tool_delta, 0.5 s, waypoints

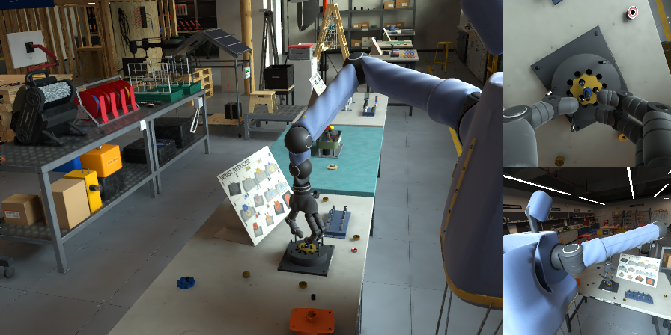R 151 787 1444, 5 100 -2, 65 -4 -76, 24, tips 0 -24 159, 15 23 160, -15 22 160. Base. Camera 871, -2 33 94, 100 5 0

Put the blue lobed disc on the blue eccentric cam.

R500500489500500500501t500500500i500500500m500500500 B500500500
